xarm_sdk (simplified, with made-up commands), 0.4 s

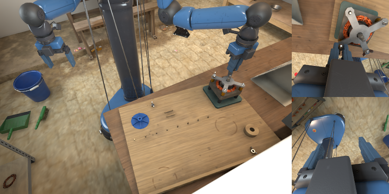R 215 -244 157, 0 0 -100, 0 -100 0, 94. L 286 510 133, 0 0 -100, 32 -95 0, 13. Base. Camera 812 155 635, -62 -3 -79, 3 100 -6
right.set_servo_cartesian([215.3, -244.4, 156.6, -179.9, -0.1, 0.0])
right.set_gripper_position(850)
left.set_servo_cartesian([285.6, 510.0, 132.6, 180.0, 0.2, 18.9])
left.set_gripper_position(121)
base.move(0.0, 0.0, 0.0)

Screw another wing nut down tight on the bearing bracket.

right.set_servo_cartesian([215.4, -244.6, 156.6, -179.9, -0.1, 0.0])
left.set_servo_cartesian([285.6, 510.0, 125.2, 180.1, -0.1, 8.1])
left.set_gripper_position(78)
base.move(0.1, 0.1, 0.0)
